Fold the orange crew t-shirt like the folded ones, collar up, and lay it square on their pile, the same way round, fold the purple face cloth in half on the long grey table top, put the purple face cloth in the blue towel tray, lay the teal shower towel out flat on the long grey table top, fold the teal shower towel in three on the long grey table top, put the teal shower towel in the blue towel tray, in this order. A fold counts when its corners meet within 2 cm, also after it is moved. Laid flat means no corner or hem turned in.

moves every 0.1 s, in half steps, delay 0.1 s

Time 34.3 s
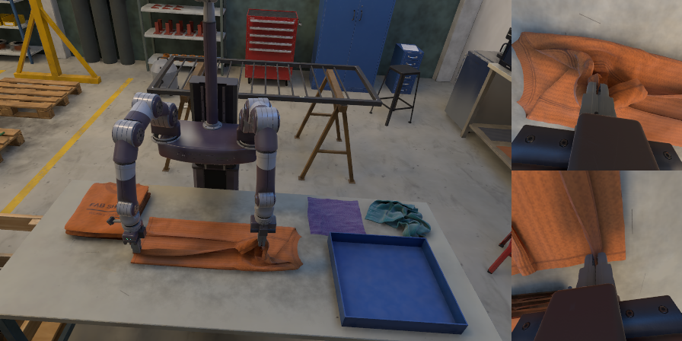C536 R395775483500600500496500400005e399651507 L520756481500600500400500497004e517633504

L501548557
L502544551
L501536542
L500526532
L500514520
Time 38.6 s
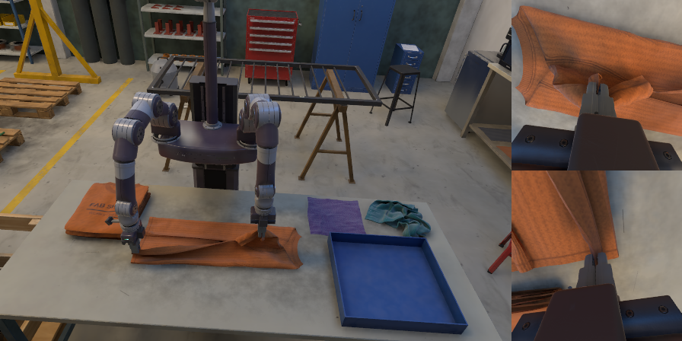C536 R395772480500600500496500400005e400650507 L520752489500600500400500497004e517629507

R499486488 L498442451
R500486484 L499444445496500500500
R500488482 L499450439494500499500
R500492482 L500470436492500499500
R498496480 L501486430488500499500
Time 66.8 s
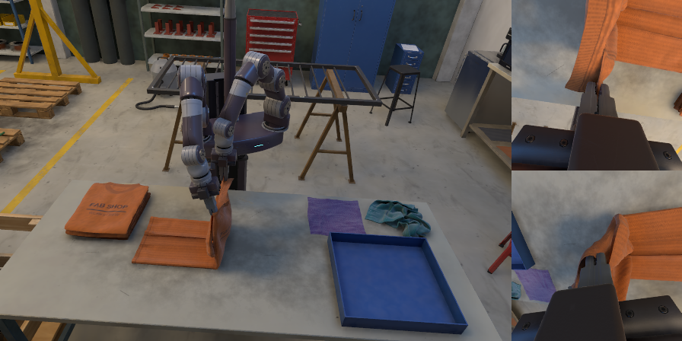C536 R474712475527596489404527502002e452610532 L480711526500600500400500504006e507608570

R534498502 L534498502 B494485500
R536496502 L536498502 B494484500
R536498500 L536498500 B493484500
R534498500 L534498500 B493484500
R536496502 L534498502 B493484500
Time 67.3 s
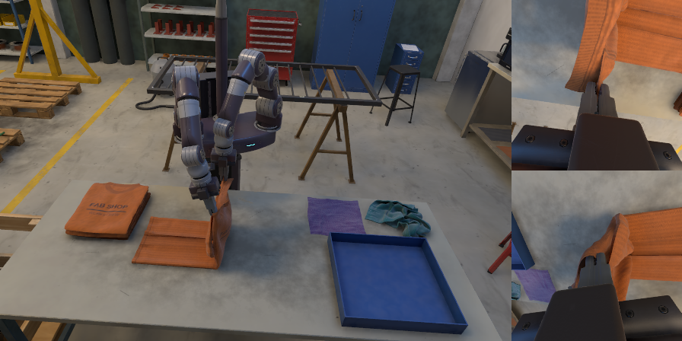C536 R474712474527596489404527502002e447610532 L480711526500600500400500504006e503606570

R536496502 L536498502 B493484500
R536498502 L536498502 B493484500
R536498502 L536498502 B494484500
R534498502 L536498500 B494484500
R536498500 L536498500 B493484500
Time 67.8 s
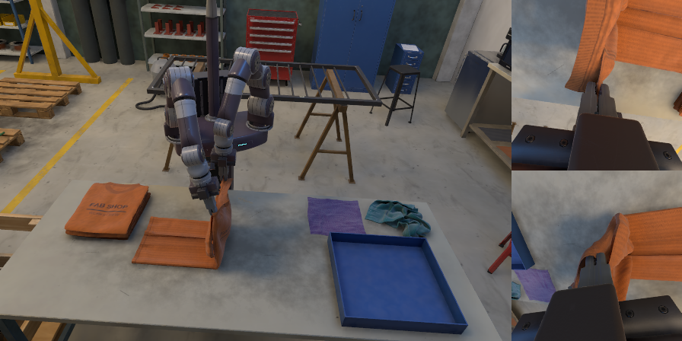C536 R474712475527596489404527502002e443611532 L480711526500600500400500504006e498604571

R536496500 L534498502 B493484500
R534496504 L534498502 B493484501
R532498504 L534498502 B493484501
R534498500 L534498502 B493485500
R534498500 L532498502 B494485500
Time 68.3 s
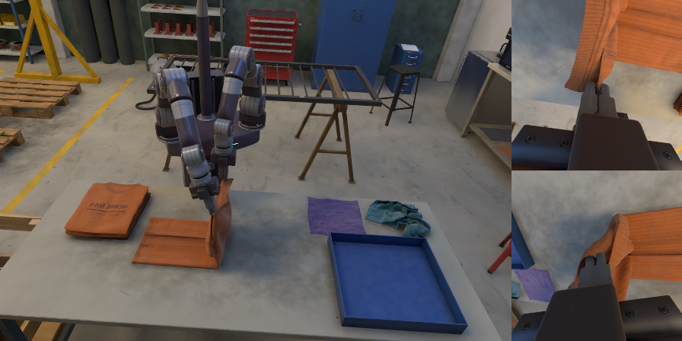C536 R474712475527596489404527502002e438613531 L480711526500600500400500504006e494603571

R534498502 L532500500 B494485500
R532498502 L532500500 B494485500
R530498502 L530498502 B494486500
R528496501 L530498504 B494486500
R530496502 L530498504 B494486500
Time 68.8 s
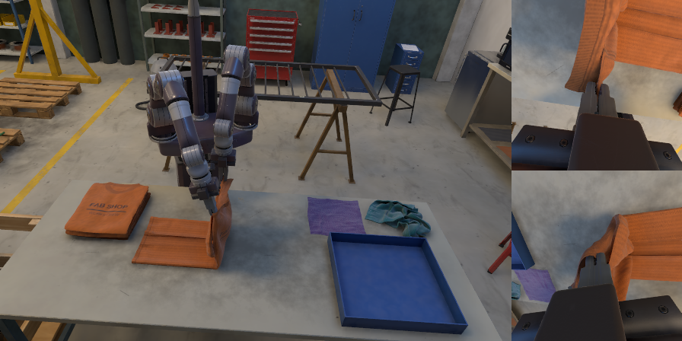C536 R474712474527596489404527502002e434615531 L480711525500600500400500504006e489603571

R528498503 L528498501 B494487500
R528498503 L528498499 B495488500
R528498501 L526498501 B495488500
R526498499 L526498501 B495488500
R524496501 L524498501 B495488500
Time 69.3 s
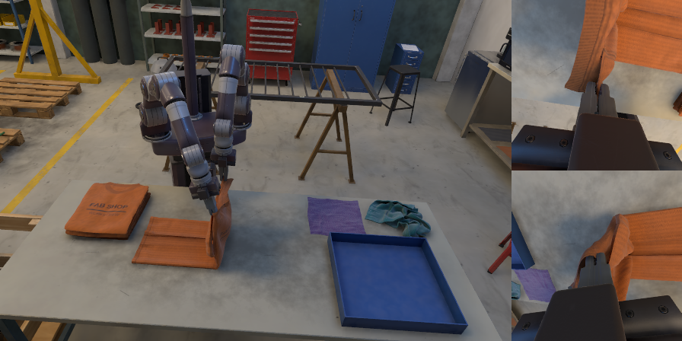C536 R474712474527596489404527502002e430617530 L480711525499600500400499504006e485602572

R522496503 L522498503 B495489500
R520498502 L520498502500500498500 B496490500
R520498502 L520498502 B496490500
R520498500 L520500500 B496491500
R518498500 L518500500 B496492500
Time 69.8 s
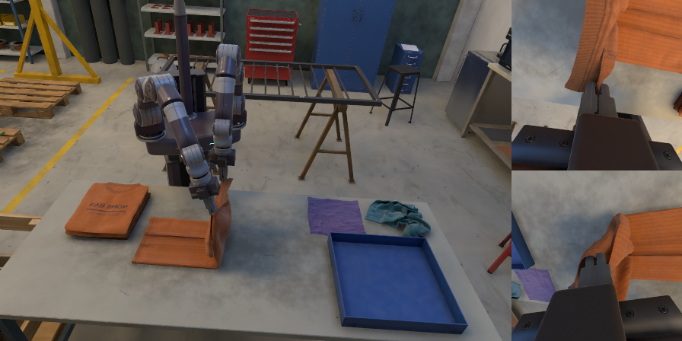C536 R474712474527596489404528502002e427618530 L479711525500600500400500504006e481602572

R516498502 L518498502 B497492500
R516498504 L516498502 B497493501
R514498504 L512498501 B497494500
R512496501 L512498501 B498494500
R510496501 L512498503 B498494500
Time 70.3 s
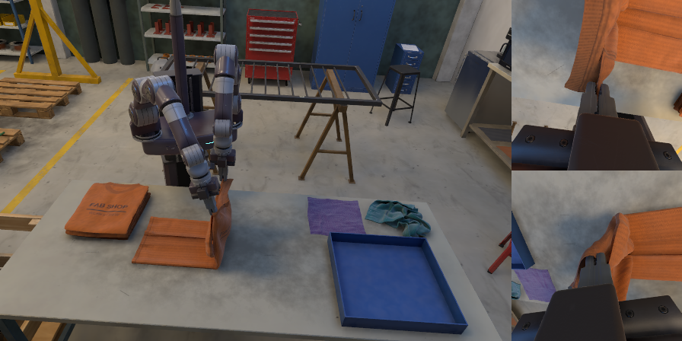C536 R474712475527596489404528502002e425620530 L479711525500600500400500504006e479602572

R508498501 L508498501 B498495500
R506498503 L506498501 B498497500
R506498503 L506498503 B499497500
R506498503 L506498503
R504498502 L504498502 B499499500
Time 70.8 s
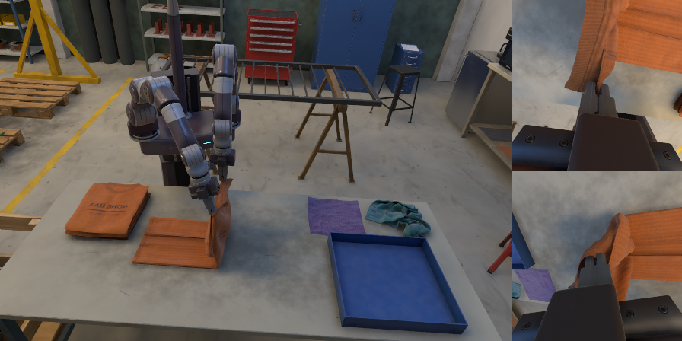C536 R474712474527596489404528502002e424621530 L479711525500600500400500504006e478602572

hold
hold
hold
hold
hold
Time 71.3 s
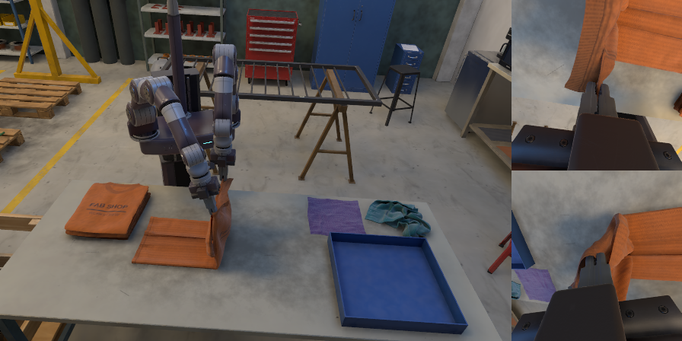C536 R474712475527596489404528502002e424621530 L479711526500600500400500504006e477602572

hold
hold
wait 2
R498498502 L498498502
R492500503 L492500503
R479502504 L481504504
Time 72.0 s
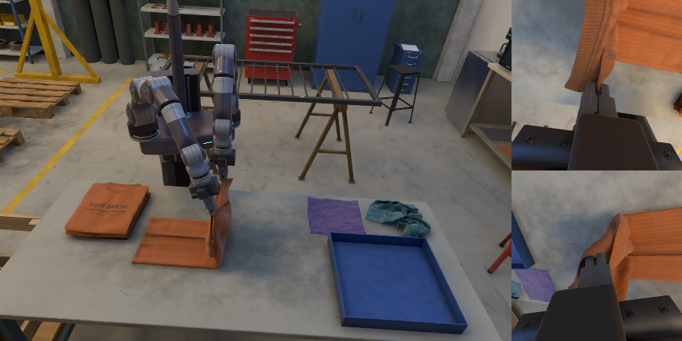C536 R474712475527596489404528502002e424621530 L479711526500600500400500504006e477602572

R463508504500500502500 L465508506500500498500
R447516504502502502500 L449516508
R435526504501502504500 L437526508500500498500
R431534506501500504500 L431534508498500498500
R433542504501500504500 L433544506498500498500
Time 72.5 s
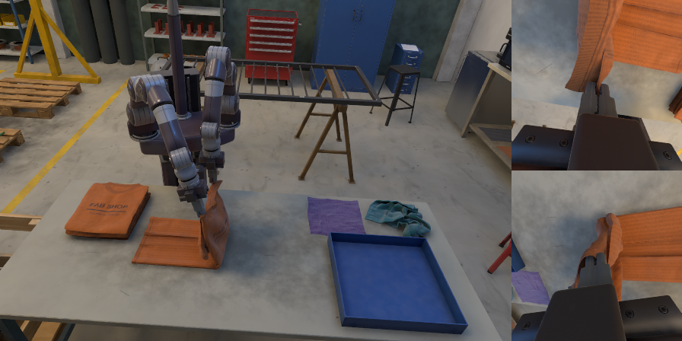C536 R461717475525596490403526503002e419619529 L467716527502600500400502504006e472604570

R439550503501500504500 L439550505500500498500
R443556503501500504500 L443554505500500498500
R445558505501500504500 L445558505498500498500
R447558506501500504500 L447560506498500498500
R447556504500500504500 L447558506
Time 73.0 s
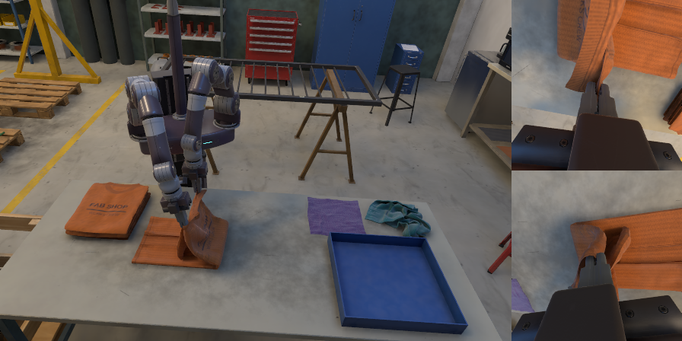C536 R445732476522597492403522503002e413624525 L451731527506600500400506504006e460613563

R447556504500500504500 L447558508500502498500
R447556506501500506500 L445556507
R445556503 L445556505498500500500
R443556503500502504500 L445556505498500500500
R445554505500500504500 L443556505
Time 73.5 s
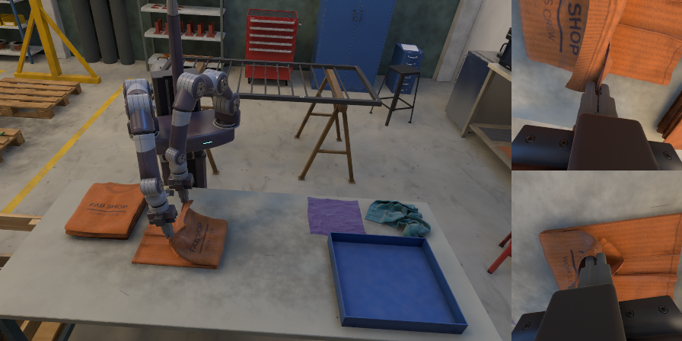C536 R429749477518598493402518503002e407634518 L434749529508600500400508504006e445630557

R445554505501500504500 L443554505498500498500
R445554505501500506500 L443554505
R445552503 L445554505
R451548504500500504500 L451550506500500500500
R459542505501500504500 L459542505
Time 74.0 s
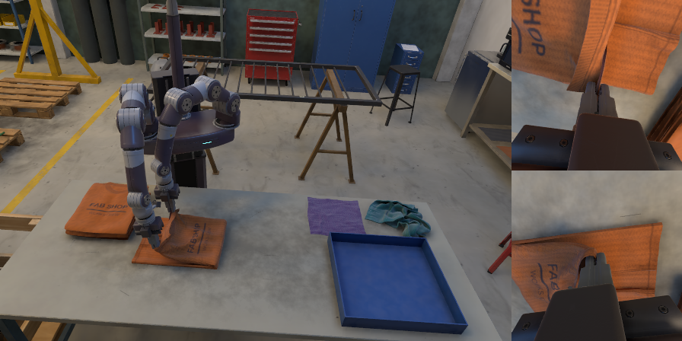C536 R414764478515599495401515503002e400645513 L419764529511599500401511504006e432645556

R471528503 L471530505
R481516504 L483518504
L494506503
R500500504500502502500 L498500502
hold
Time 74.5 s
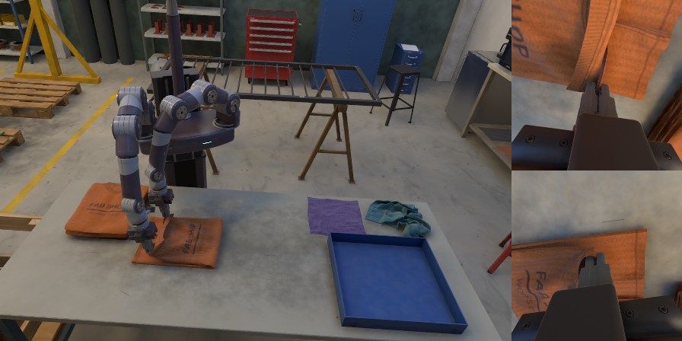C536 R409769478513599495401513504002e398649512 L415768530510599500401510504006e429650556

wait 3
R502496502
L500498502
R502496502
hold
L502498502
hold
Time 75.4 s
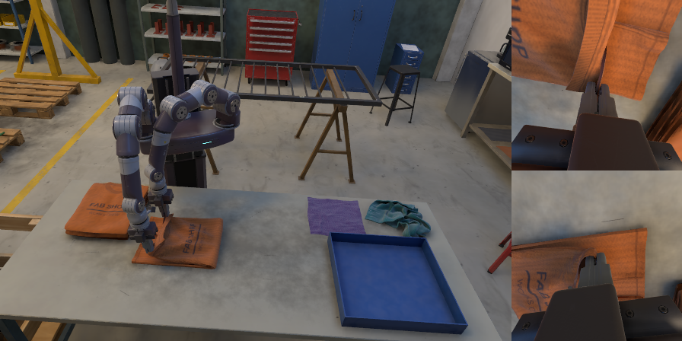C536 R409769478513599495401513504002e398649512 L414768529510599500401510504006e429650556

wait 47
R498500502 L498500504
R494502501 L496502503
R486506502 L489508505500500498500
R480510502 L485512506
R474512501 L481514506
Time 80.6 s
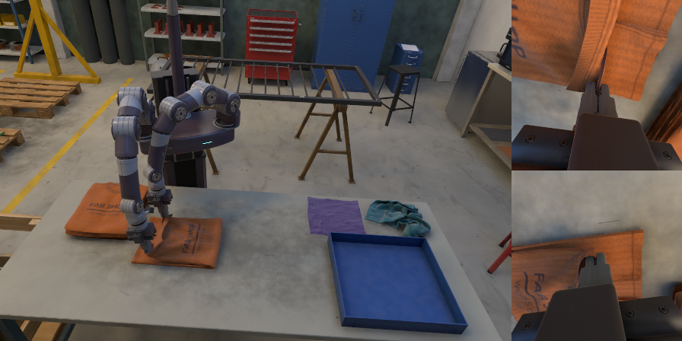C536 R407770478513599495401513504002e397650511 L413770530511599500401511504006e428652557

R470514500 L477514505498500498500
R470518500 L477516507
R470518500498500502500 L479516507
R472514499 L483516506500500498500
R478512499 L485514506
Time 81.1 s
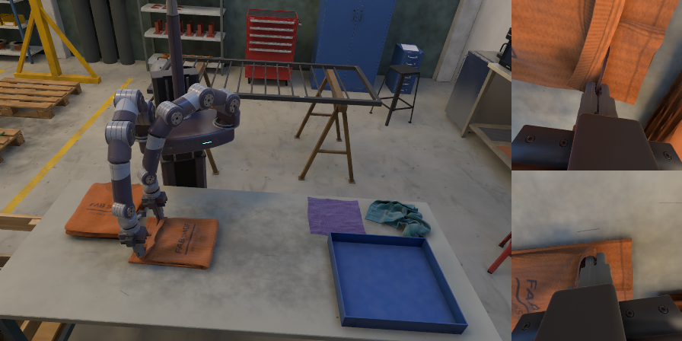C536 R398775477513599495401513504002e390655510 L406775531513599500401513504006e424659559

R484508500 L489508505
R490504499 L496504503500500500500
hold
hold
hold
hold
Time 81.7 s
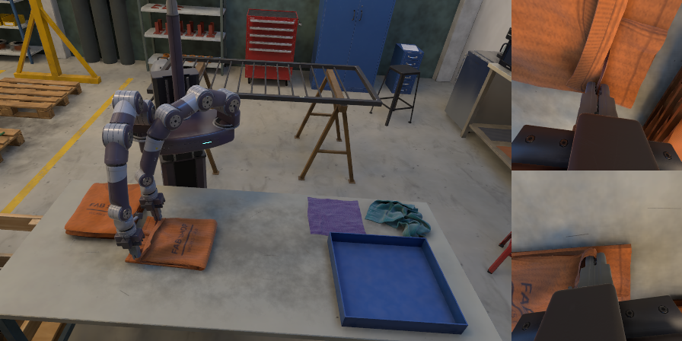C536 R396777477513599495401513504002e389656510 L405776531514599500401514504006e423661559

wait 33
R508492503 L506492503
R516482502500502500500 L514484502500502500500
R530468500500504500500 L528472499500504500500
R542454499500506498500 L543458497500506500500
R554444501500506498500 L553446496502506502500
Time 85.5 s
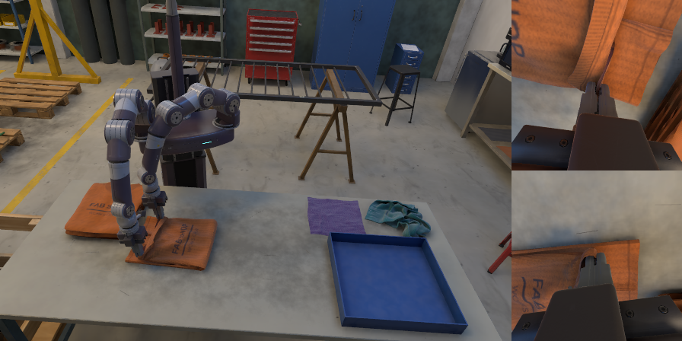C536 R400772476513599494401513506002e391653510 L409772531513599499401513506006e424657558

R561438499500504498500 L559440497502504502500
R561434499500502496500 L561438497502502502500
R559434499 L559436497
R559432497499500494500 L559434497500500502500
R557432497499500494500 L559434495500500502500
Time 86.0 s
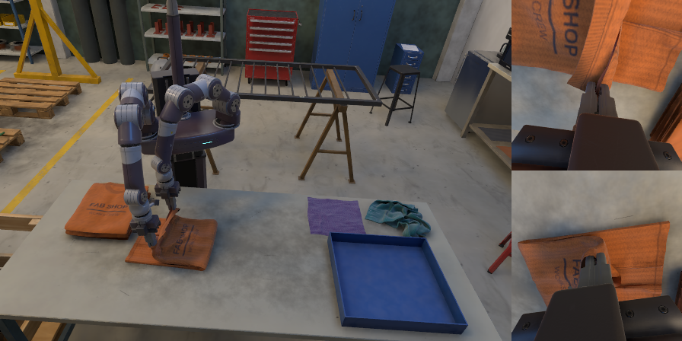C536 R417754475516599493402516508002e401637515 L426754529510600499401510509006e438635557

R557434497499500494500 L561434495502500502500
R557434499499500494500 L561436497501500504500
R559434499497500494500 L559436497
R559434497497500494500 L559434495500500502500
R557434497499500494500 L561434495502498502500
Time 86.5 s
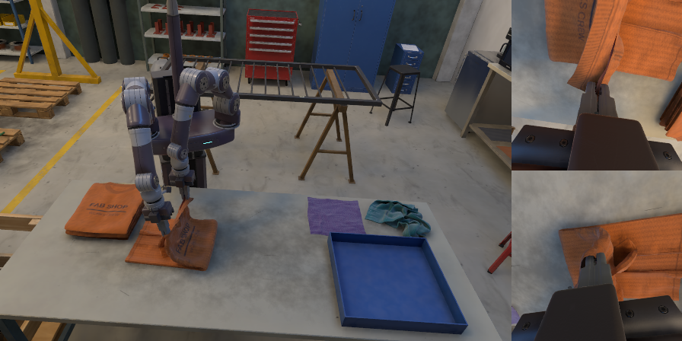C536 R432737474521597491403521508002e407626522 L442737527506600499401506509006e453619560

R559434497 L561436495502500502500
R559434497499500496500 L561436497500500502500
R559436497499500496500 L559436497500500502500
R553440498499500496500 L553440496502500502500
R546450500 L547450496502500502500
